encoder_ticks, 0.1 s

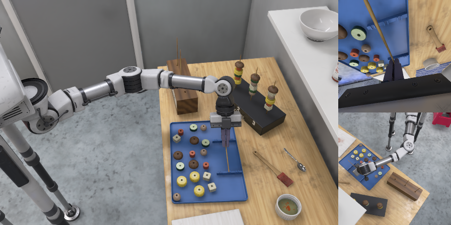R joints -9 81 78 63 75 84 -109, 788 -343 89, -25 -44 -86, 83 -55 4, 2. Torso joints 496. Base. Camera 277 -837 1044, 33 58 -74, 84 -54 -5
1951,2974,2935,2762,2904,3009,810,2,496,0,0,2048

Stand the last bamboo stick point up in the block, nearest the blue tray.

1918,3012,2940,2837,2958,3036,813,3,497,0,0,2048
